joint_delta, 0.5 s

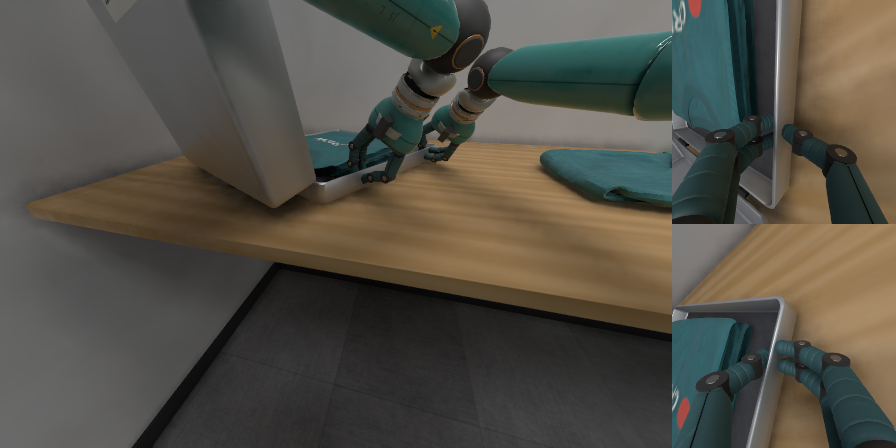R joints 80 34 -33 46 40 -48 148, 818 -242 31, 71 6 -70, -40 -79 -47, 3, tips 0 -21 146, 12 -2 141, -12 0 142. L joints 112 5 -93 44 -112 82 -68, 636 -54 32, 44 33 -84, -59 -59 -55, 1, tips 0 6 144, 12 -13 146, -12 -12 146. Torso joints 422. Base. Head 0 30. Camera 193 1 179, 87 0 -50, 0 -100 0

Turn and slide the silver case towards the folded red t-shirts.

R485513506522504501501497t500533482i500489494m500485491 L500494497490495495496499t500482492i500529481m500526484 B495535464
